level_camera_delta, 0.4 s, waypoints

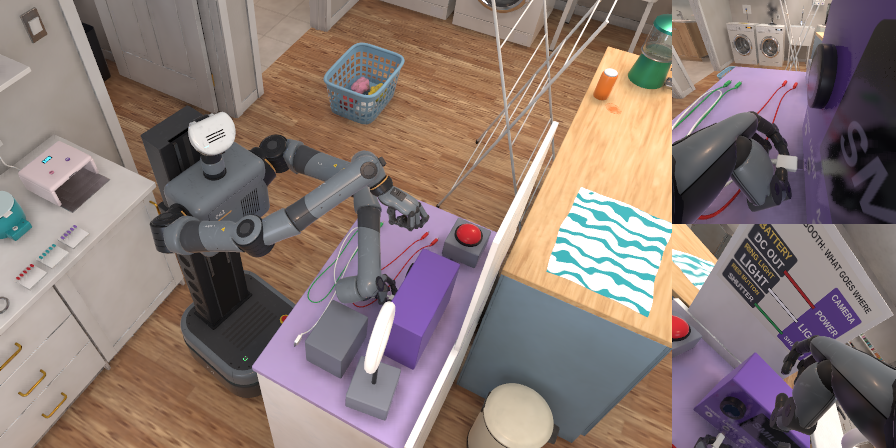R 204 1242 989, 12 96 -24, 88 -22 -42, 15, tips 17 24 108, 26 69 109, 6 44 75, -13 40 67. L 187 1541 941, 57 80 -19, -14 -13 -98, 3, tips 13 -30 107, 25 -55 110, 6 -45 63, -13 -38 59. Base. Camera 2421, 0 78 63, 100 -1 0

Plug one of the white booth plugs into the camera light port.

R542578367521514483500t500500500i500500500m500500500r500500500 L502500500501499500497t508479488i498524480m500500500r500500500
